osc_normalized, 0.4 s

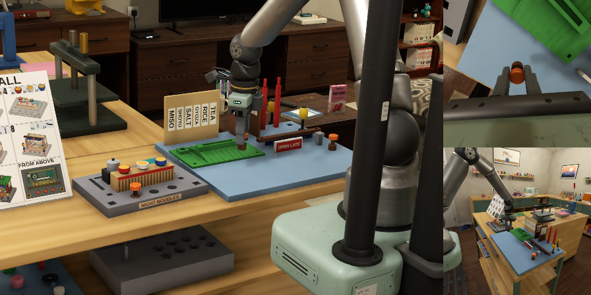R 498 32 103, 0 0 -100, 66 -75 0, 23. Base. Camera -898 950 701, 80 -49 -35, -51 -86 4

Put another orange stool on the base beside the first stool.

[-0.094, 0.649, 0.027, 0.000, 0.000, 0.000, 0.98, 0.000, 0.000, 0.000]
